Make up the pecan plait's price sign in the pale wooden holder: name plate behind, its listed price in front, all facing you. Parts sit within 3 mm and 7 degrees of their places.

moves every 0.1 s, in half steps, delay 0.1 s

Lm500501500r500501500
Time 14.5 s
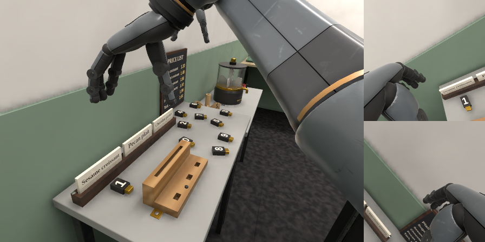C527 R508516445501600500401501516096t517487622i529606624m506607625r482607621e597517482 L484529336499600500599501485096t517513622i529394623m506393625r482393621e544525259

L499508510500502500500t500495502i499506501m500506500r501506500
L495518528500506500500t500489502i499511501m500512500r501512500
L489534549500510500500i499511501m500512500r501512500
L485550567500512500500t500489500i499512500m500512500r501512500
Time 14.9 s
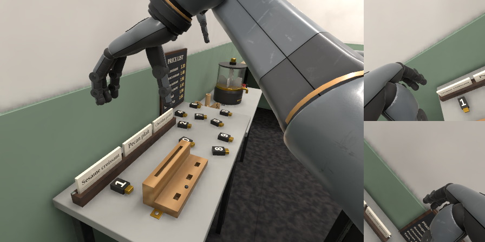C527 R508516445501600500401501516096t517487622i529606624m506607625r482607621e597517482 L483532340499600500598501482086t517505624i528403625m506402625r483402621e543526260

L484562577501514498500t500490500i499512500m500512500r501512500
L482568581501516498500t500490500i499511500m500512500r501512500
L482570581500518500500t500489500i499511500m500512500r501512500
L484570581502518501500t500489500i500505500m500505500r500505500
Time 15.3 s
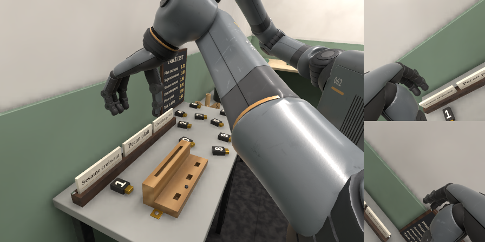C527 R508516445501600500401501516096t517487622i529606624m506607625r482607621e597517482 L479546356501600500596499471060t517493624i527417625m506416625r484417621e537531269

L484570583502516501500i500505500m500505500r500504500
L482570583502516501500t500498500i500503500
L482568583500518500500t500491499i499509499m500506499e485524556
L482568581500518500500t500500499i500501500m500501500e486520559
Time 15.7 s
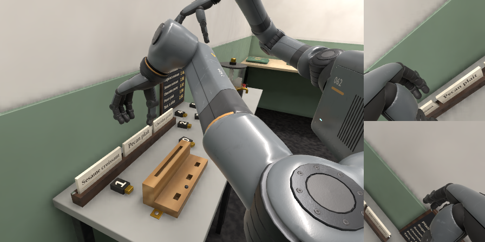C527 R508516445501600500401501516096t517487622i529606624m506607625r482607621e597517482 L475561374501600500591499459045t517485624i526423625m506423625r485422621e532538281

L483566579502518501500t499500500e488518559
L484562575502516501500t500503500
L487550561502514501500i500498500m500499500
L491536544501510503500
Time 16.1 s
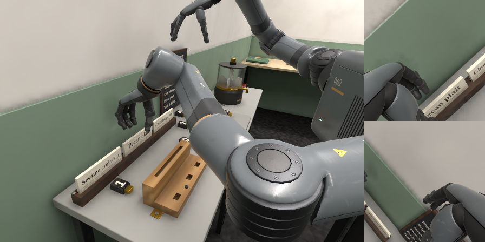C527 R508516445501600500401501516096t517487622i529606624m506607625r482607621e597517482 L472575391502600500585498448043t517483623i526424625m506424625r485422621e529542294

L494518523
L497506508502502501500
hold
hold
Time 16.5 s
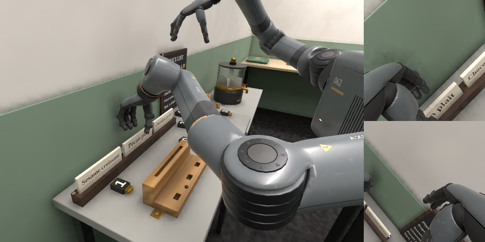C527 R508516445501600500401501516096t517487622i529606624m506607625r482607621e597517482 L471578395501600500583499444044t517484623i526423625m506423625r485422621e529544300

L500502500t500499500i500501500r500501500
L497518497499500502500t500495500i500505500m500505500r501506500
L494536494r501510500
L496540494t500496500i500505500m500505500r500505500
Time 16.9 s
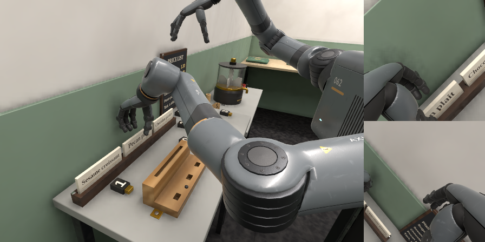C527 R508516446501600500401501516096t517487622i529606624m506607625r482607621e597517482 L470581395500600500583500445039t517481623i526426625m506425625r485426621e529545299

L499532497t500496500i499505500m500505500r500505500
L501518498i500505500m500505500
L502508501t500497500
Lt500496500
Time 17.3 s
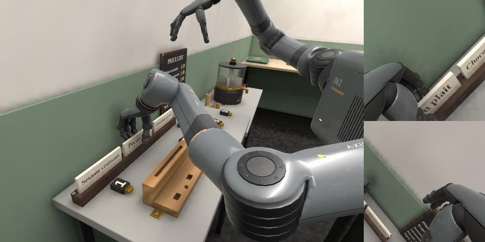C527 R508516445501600500401501516096t517487622i529606624m506607625r482607621e597517482 L470586394500600500583500444029t517477623i525432625m506432625r486432621e530548299

Lt500496499i500503499
Lt500499500i500503500m500503500r500503500
Lt500496500i500505500m500505500r500505500
Lm500505500r500505500
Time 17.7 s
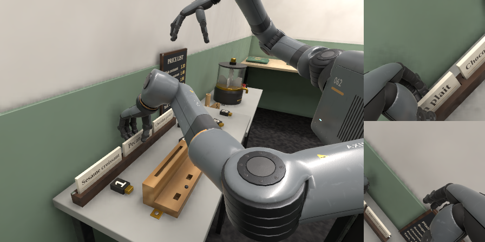C527 R508516445501600500401501516096t517487622i529606624m506607625r482607621e597517482 L470587394500600500583500444023t517474623i525435624m506434625r486434621e530548299

Li500505500m500505500r500506500
Lt500497500i500505500m500505500r500506500
Lt500497500i500505500m500505500r501506500
Lt500496500i500505500m500505500r501506500
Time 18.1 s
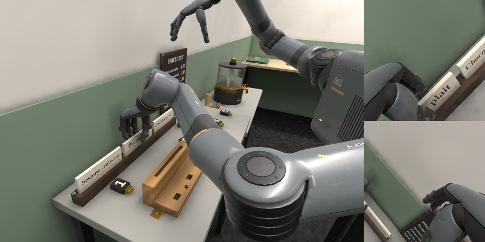C527 R508516445501600500401501516096t517487622i529606624m506607625r482607621e597517482 L470587394500600500583500444013t517470623i525441625m506441625r486441621e530548299

Lt499496500i500505500m500505500r501506500
Lt499496500i499505500m500505500
Lt500498499i500502499m500500499r500504500
Lt501493498i500505498m500501499
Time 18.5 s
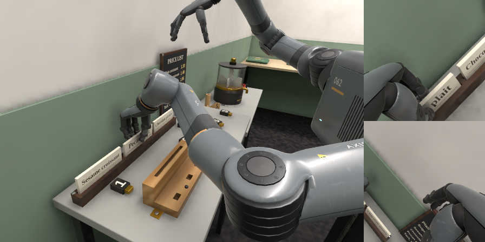C527 R508516445501600500401501516096t517487622i529606624m506607625r482607621e597517482 L470586394500600500583500445006t517467624i524444626m506446625r487448621e530548299

Lt502487495i499508496m500502498
L500496500t502485495i499509496
L500482500i499510496m500504498r500502499
L503468497r500504498
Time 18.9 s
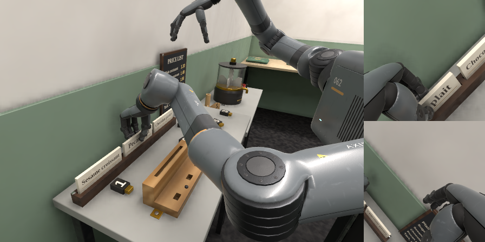C527 R508516445501600500401501516096t517487622i529606624m506607625r482607621e597517482 L470586394500600500583500445003t517465623i524444625m506446624r487449622e530548299

L522468485
L544474471m500503499
L561474454e510494436
L572470439
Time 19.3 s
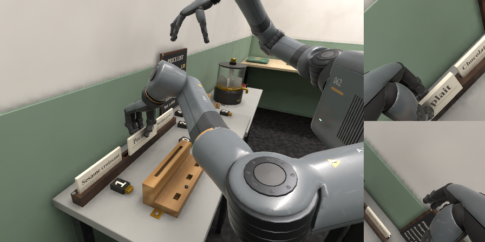C527 R508516446501600500401501516096t517487622i529606624m506607625r482607621e597517482 L476580390500600500583500445003t517465623i524444625m506447624r487450621e530547294

L574466428
L568464422
L557468422
L546476429
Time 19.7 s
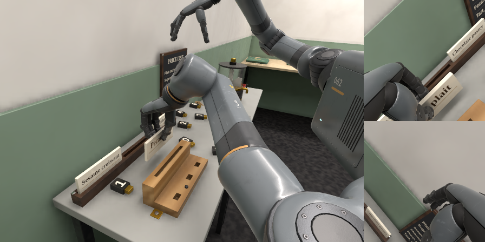C527 R508516445501600500401501516096t517487622i529606624m506607625r482607621e597517482 L491573375499600501583501445003t517465623i524444625m506447624r487450621e535545277

L532490445
L519504464
L510506484
hold
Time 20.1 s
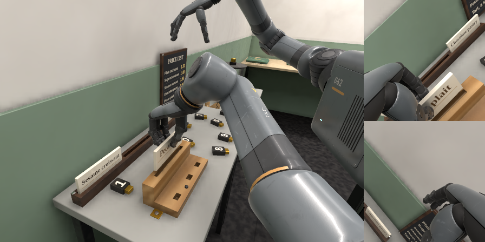C527 R508516445501600500401501516096t517487622i529606624m506607625r482607621e597517482 L497571364500600500583500445003t517465623i524444625m506447624r487450621e541544265

L500500500
hold
hold
L500502500
L502508501
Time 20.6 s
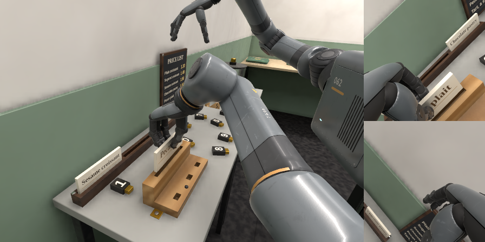C527 R508516445501600500401501516096t517487622i529606624m506607625r482607621e597517482 L497572364500600500583500445003t517465623i524444625m506447624r487450621e542544264

L502510501502500501500
L502510501
L503510499
L503510499
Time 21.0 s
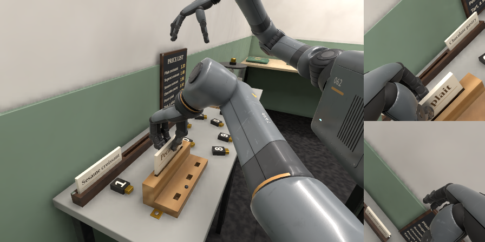C527 R508516445501600500401501516096t517487622i529606624m506607625r482607621e597517482 L497574364500600501583501445003t517465623i524444625m506447624r487450621e542545264

L500510500
L500510500r500502499
L500512500
L500512500499500502500
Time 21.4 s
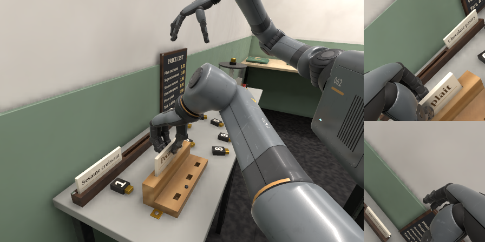C527 R508516445501600500401501516096t517487622i529606624m506607625r482607621e597517482 L497576364500600501583501444003t517465623i524444625m506447624r487450621e543546264

L500512500
L502510501
L500506500
hold
